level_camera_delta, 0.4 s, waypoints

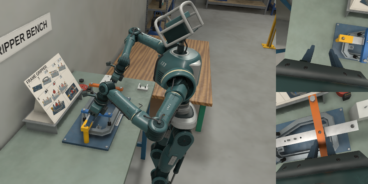R -137 905 1571, -38 92 8, 20 0 98, 25. L -197 829 1084, -40 92 -2, 25 13 96, 49. Base. Camera 1086, 2 51 86, 100 -5 0

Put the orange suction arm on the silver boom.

R500520500500500500476 L500500500 B500500500
